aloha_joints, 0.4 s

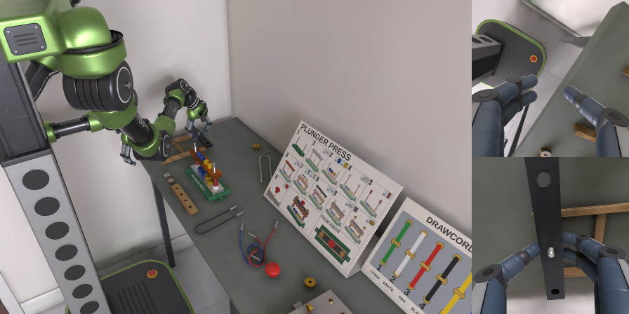R joints -53 30 71 -32 -76 -127, 495 232 840, 0 1 -100, -100 0 0, 24, tips 0 -20 144, 12 21 146, -12 21 146. L joints -2 -51 141 -20 -54 -148, 218 250 810, 0 0 -100, 91 41 0, 33, tips 0 26 146, 12 -25 146, -12 -25 146. Torso joints 594. Base. Camera -43 -1072 1679, 39 72 -57, 87 -50 -4
[-0.027, -0.896, 2.464, -0.350, -0.950, -2.584, 0.26, 0.000, 0.026, 0.146, 0.012, -0.025, 0.146, -0.012, -0.025, 0.146, -0.920, 0.530, 1.244, -0.552, -1.335, -2.210, 0.19, 0.000, -0.020, 0.144, 0.012, 0.021, 0.146, -0.012, 0.021, 0.146, 0.594, 0.000, 0.000, 0.000]

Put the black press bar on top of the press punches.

[-0.030, -0.896, 2.464, -0.352, -0.950, -2.581, 0.26, 0.000, 0.026, 0.146, 0.012, -0.025, 0.146, -0.012, -0.025, 0.146, -0.785, 0.377, 1.637, -0.471, -1.483, -2.444, 0.07, 0.000, 0.001, 0.135, 0.012, 0.002, 0.139, -0.012, 0.002, 0.139, 0.594, 0.000, 0.000, 0.000]
